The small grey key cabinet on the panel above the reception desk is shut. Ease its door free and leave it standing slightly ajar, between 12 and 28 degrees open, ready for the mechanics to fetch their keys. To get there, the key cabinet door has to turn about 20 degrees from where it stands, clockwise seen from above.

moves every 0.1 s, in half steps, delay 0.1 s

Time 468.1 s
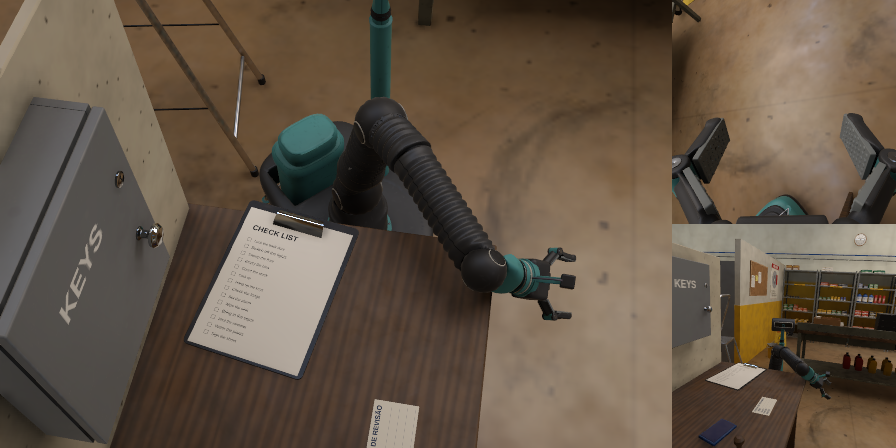C558 R591853429578561516487540409096e504823506

hold
R500496500
R500482500e500482500
R500466500e500464500
R500452500e500454500
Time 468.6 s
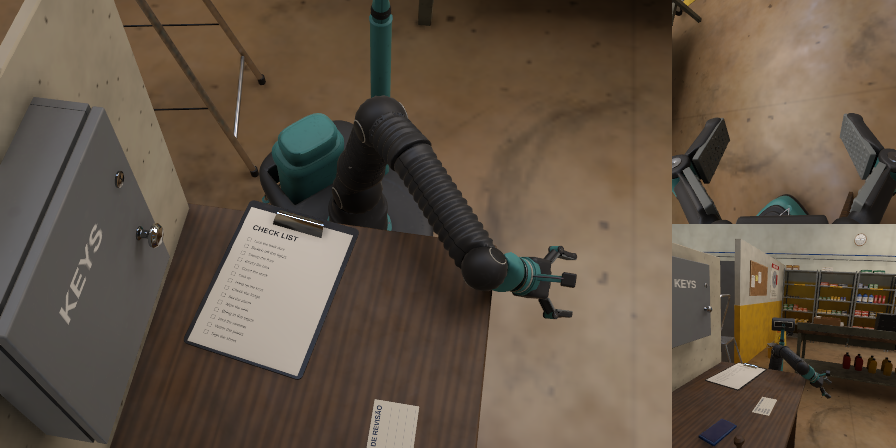C558 R591849429578561516487540409096e504819506

R500446500e500456500
R500448500e500458500
R500456500e500458500
R500460500e500458500
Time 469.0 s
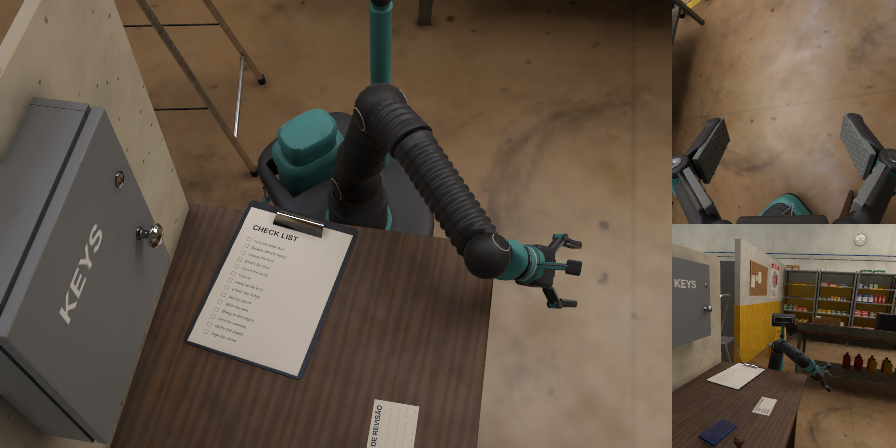C558 R591839429578561516487540409096e504810506

R500462500e500458500
R500470500e500458500
R500484500e500472500
hold
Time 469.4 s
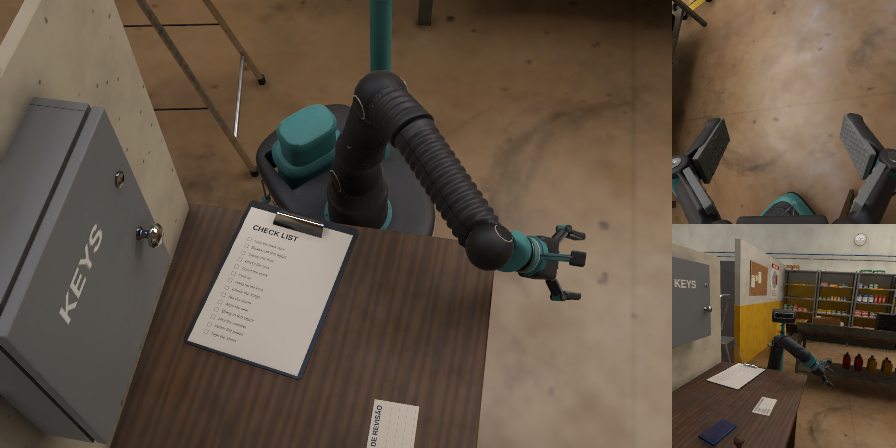C558 R591833429578561516487540409096e504802506

hold
hold
hold
R488494498497502503500
R474488497492504507500
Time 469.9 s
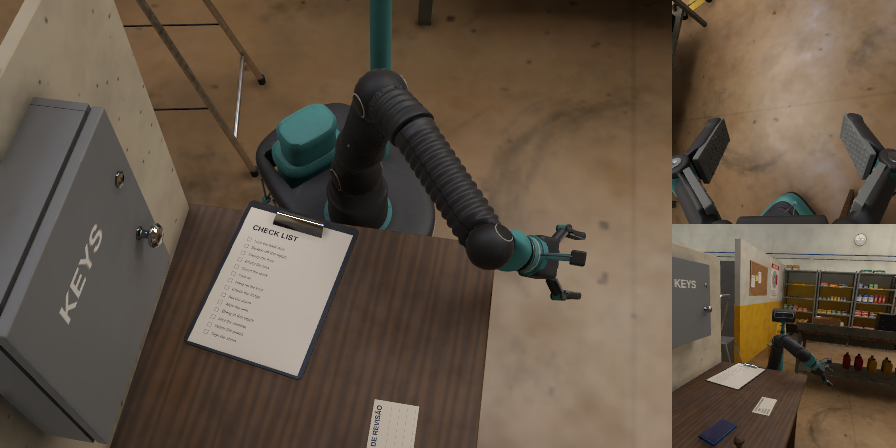C558 R591833429577561515486540409096e504802507

R460480496487506512500
R450474494484508517500
R437466491479512520500
R425462488477514524500
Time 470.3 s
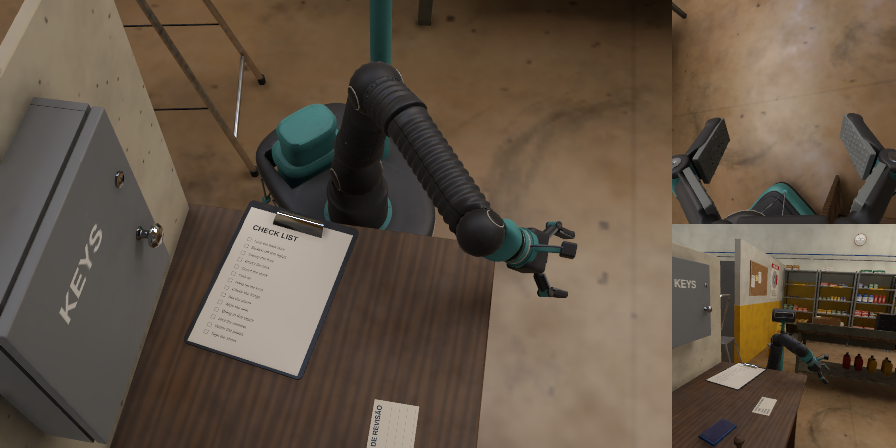C558 R580827427570571503477527406096e500800513

R419460487476514526500
R421462487476516526500
R420460489474516525500
R420460489476516526500
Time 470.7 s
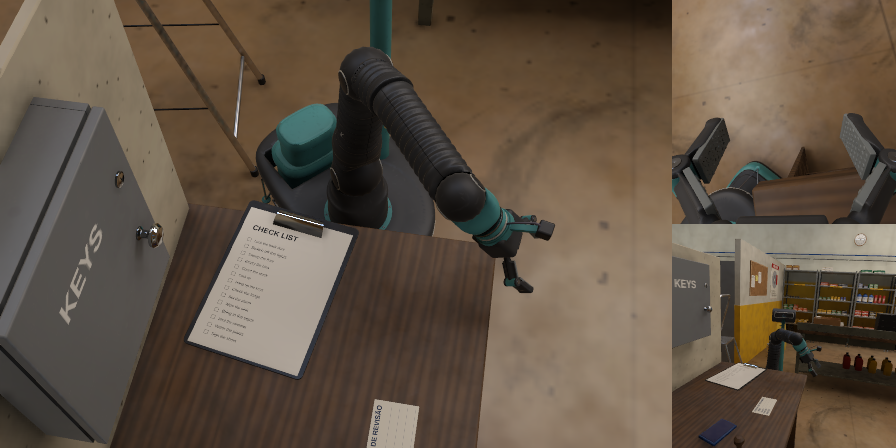C558 R565820425558580485465508407096e496799521

R423460488476516526500
R423460488477516524500
R422458490477516524500
R422458490476516526500
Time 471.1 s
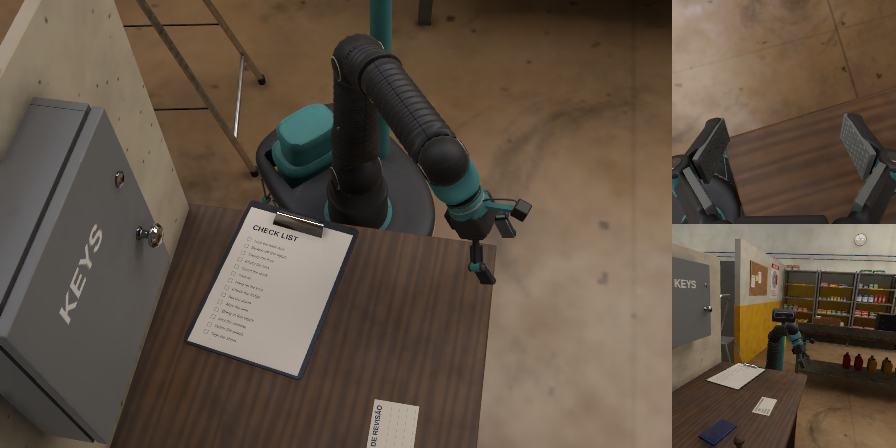C558 R549812422541584465455485412096e493798528

R422458490476516526500
R422458490476516526500
R420458489476516526500
R420456489474516525500
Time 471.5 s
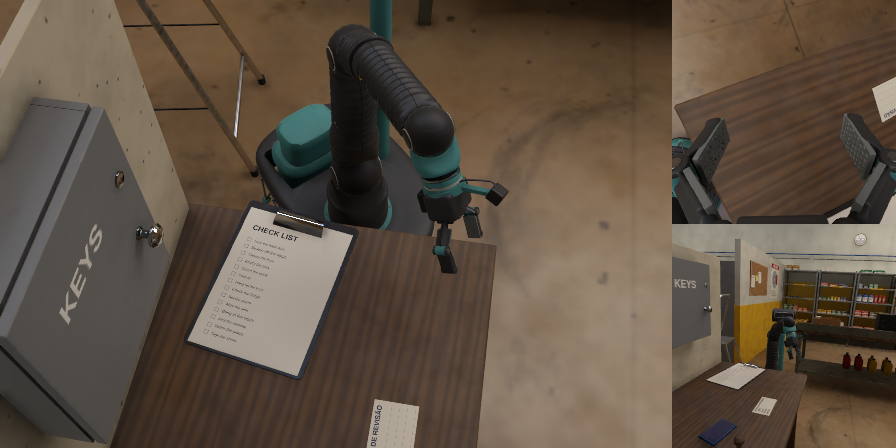C558 R532803420521582447451462422096e491798533

R420456489476516526500
R422456490476516526500
R423458488476516528500
R422456490476518528500
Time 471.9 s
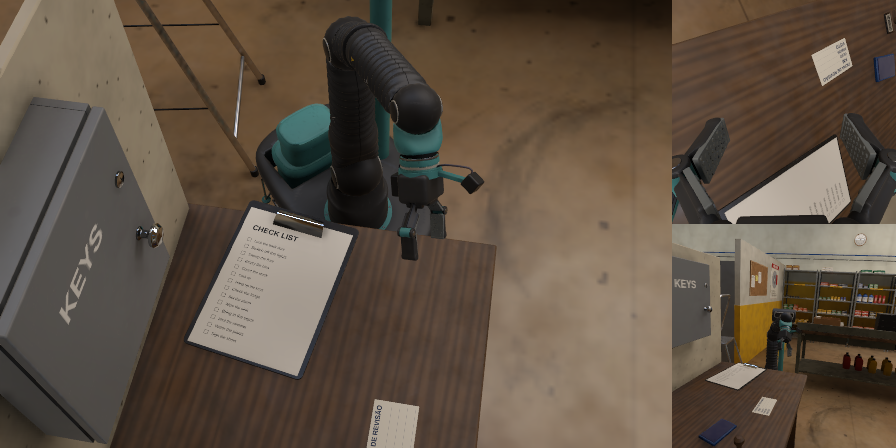C558 R515793418501573432451441436096e489798538

R422454490478518526500
R420454489478518526500
R420454489478518526500
R422454490478518526500
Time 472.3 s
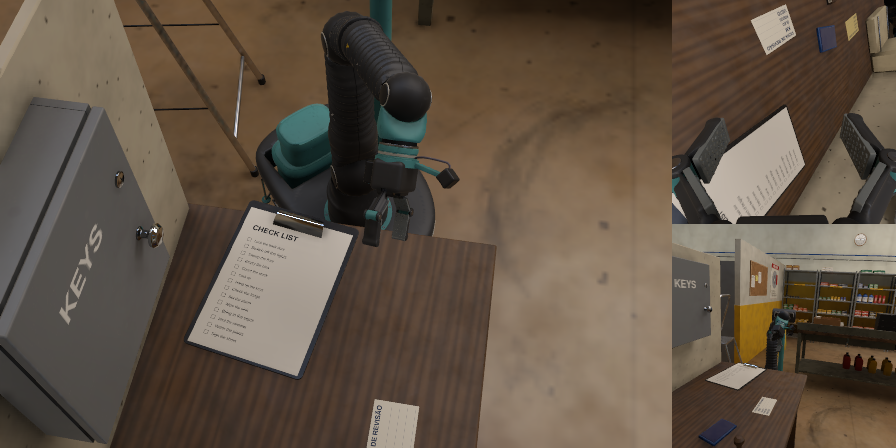C558 R499784416479559422457423453096e488798541

R422452490478518528500
R422452490478518528500
R422452490478518526500
R420452489478518526500
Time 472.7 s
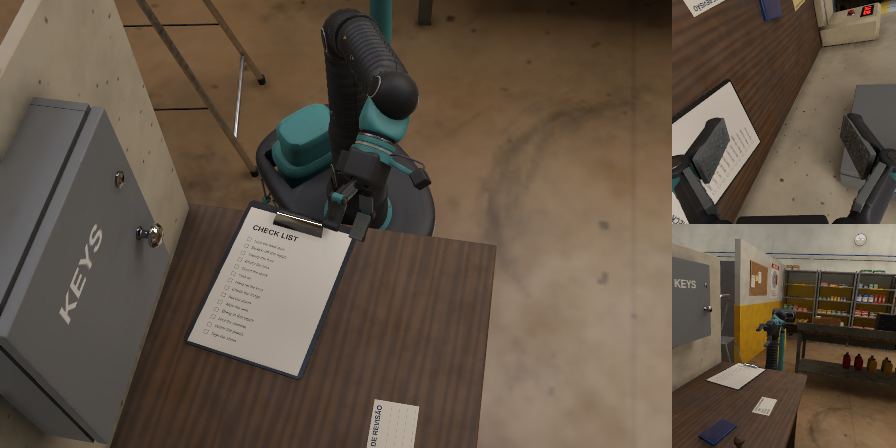C558 R482774414460541418468410471096e489798543

R420450491478518526500
R422450492478518528500
R422448492478518528500
R420448491480518528500
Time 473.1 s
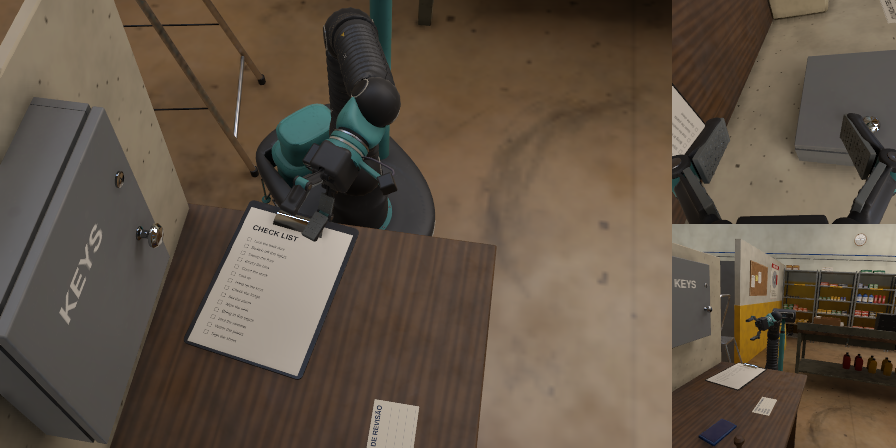C558 R463761412442516420485401491096e490798542

R418448493480518528500
R418448493480516528500
R424452494482514527500
R434458494485512523500
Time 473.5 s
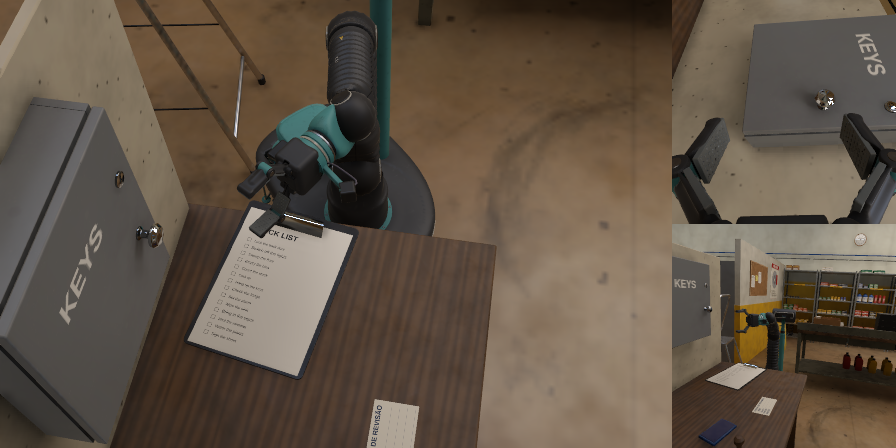C558 R448751410433496426502400504096e491798539

R452468494490508518500
R468478495494506511500
R484488499
R494498499497500503500
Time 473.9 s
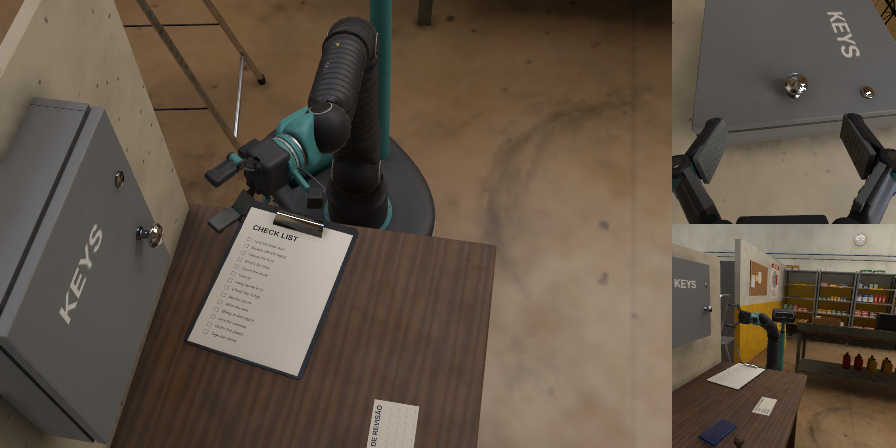C558 R439745410430484430513401510096e491798536

R498502500500500502500
hold
hold
R490492488500500500468
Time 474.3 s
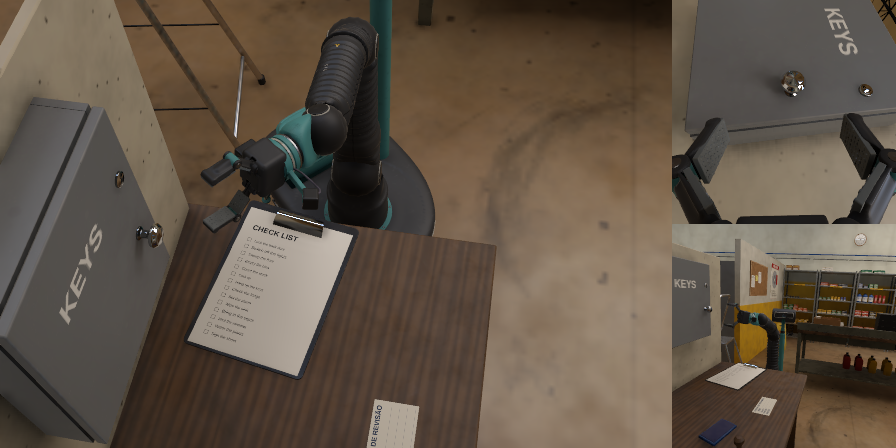C558 R439745410430483430514402510096e491798536

R477482473
R464480456
R459476452498500500500
R457480452
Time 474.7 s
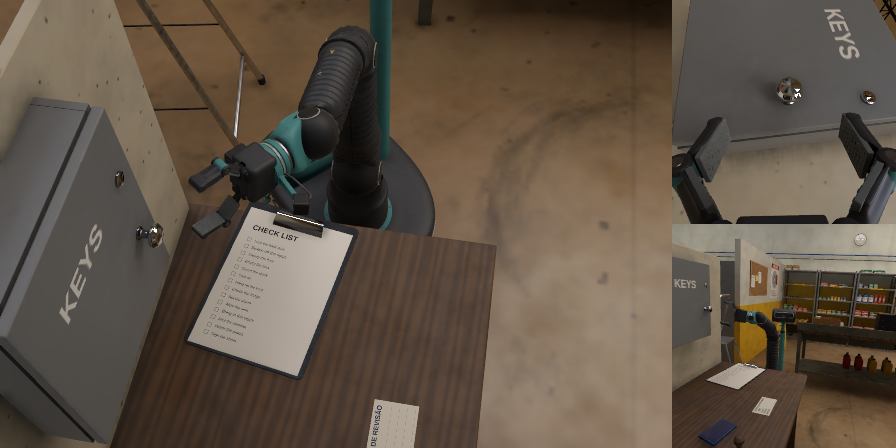C558 R433742403430483430514401510082e489798525

R462482459
R468488467
R473492474500500502460
R479494481500500502460
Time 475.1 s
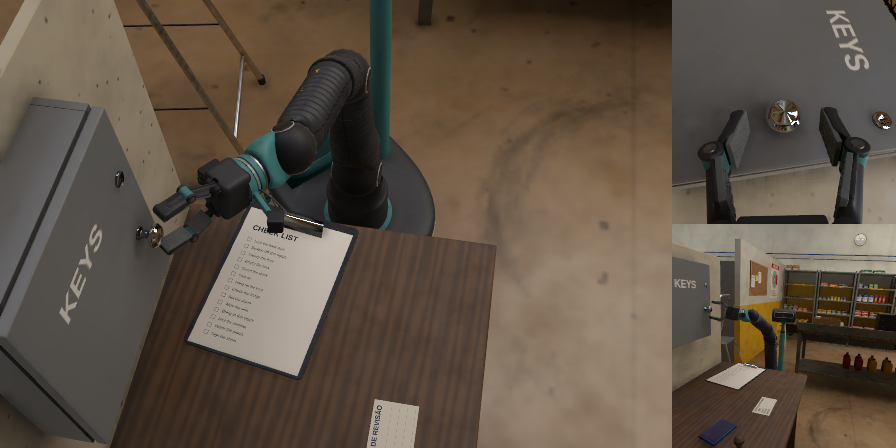C558 R425739394430483431514402510056e485800514

R486496487500500500460
R495498495500500500461
hold
R497498495
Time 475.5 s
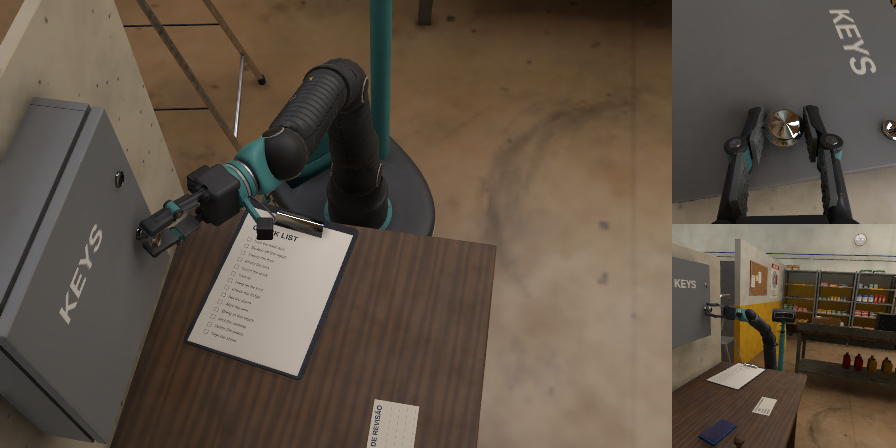C558 R424738393430483431514401510034e485800512

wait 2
R499498494
R503498495500502502500
R508496491500504502500
R512496490500508502500
R519498488500510502500
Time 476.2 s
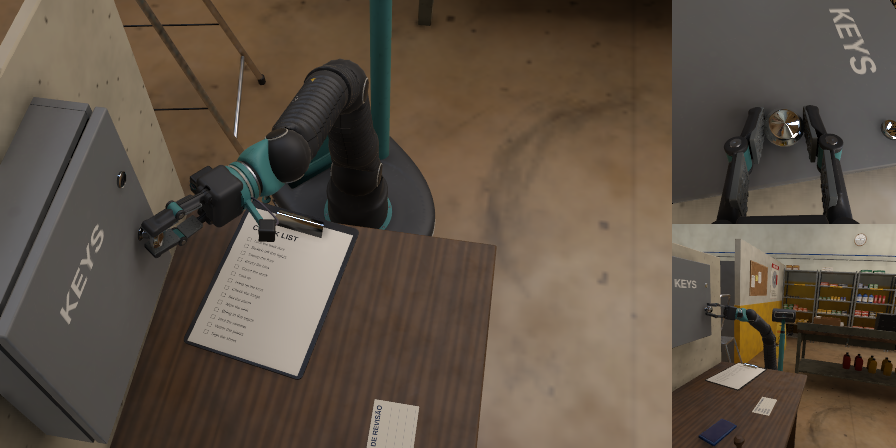C558 R425738392427483434514401510034e485801510

R526498485500512502500
R535498481500514502500
R540498476502518502500
R543496472502520502500
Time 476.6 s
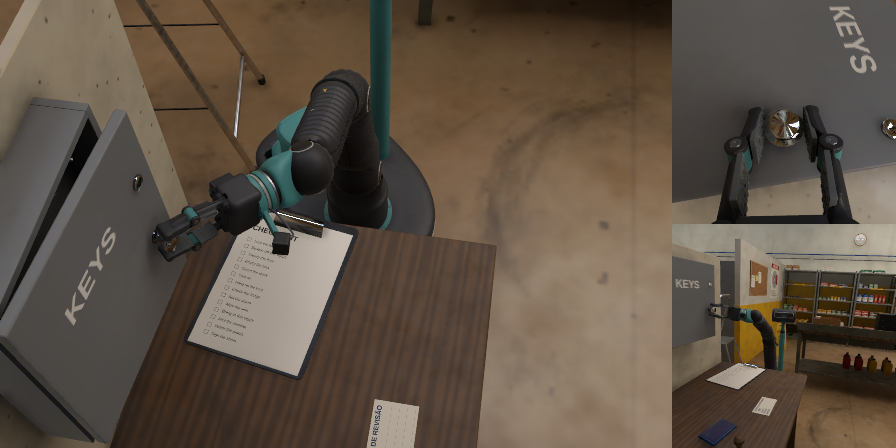C558 R432738390420483442515401508034e487802503

R541496472500520502500
R536496473500518502500
R530496474500516502500
R523496478498512502500
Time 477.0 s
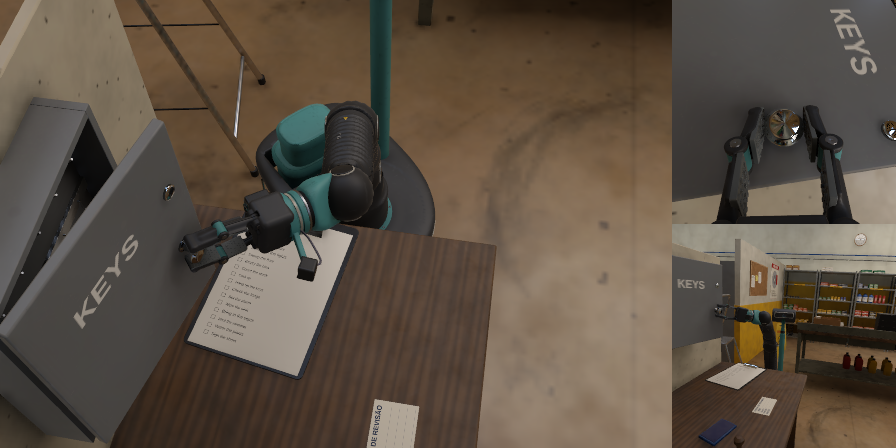C558 R441738385412484455516401505034e491809487

R514496483497508503524
R507498487497506503500
R504498491
hold
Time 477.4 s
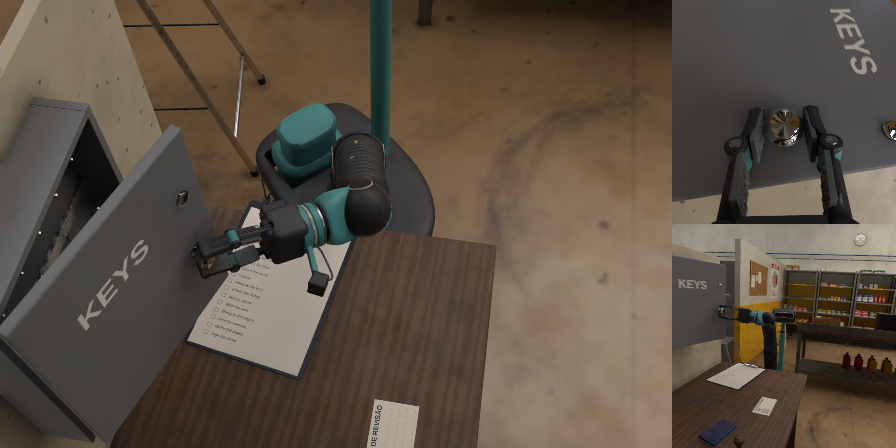C558 R443739383411483458516401505041e492815477

R500496500500500502500
hold
hold
R500498500
